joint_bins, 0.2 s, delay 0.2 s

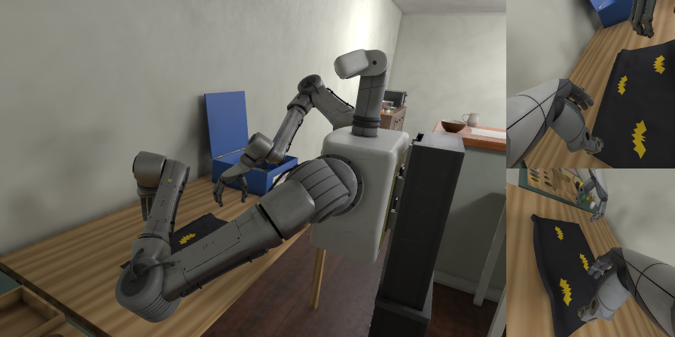R joints 103 66 -127 137 30 -32 80, 504 -135 921, -5 -5 -100, 71 70 -7, 68, tips 12 9 134, 24 93 135, 7 93 135, -11 94 131. L joints 39 40 -30 120 54 -89 18, 605 155 921, -6 5 -100, -74 67 8, 69, tips 12 -8 134, 25 -93 135, 7 -93 135, -11 -94 131. Torso joints 692. Base. Camera -94 855 1426, 44 -84 -31, -87 -49 7

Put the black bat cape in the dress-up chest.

125 121 129 126 123 136 118 168 128 128 128 128 128 128 128 128 128 128 128 128 133 124 124 117 137 135 108 168 128 128 128 128 128 128 128 128 128 128 128 128 128 128 128 128
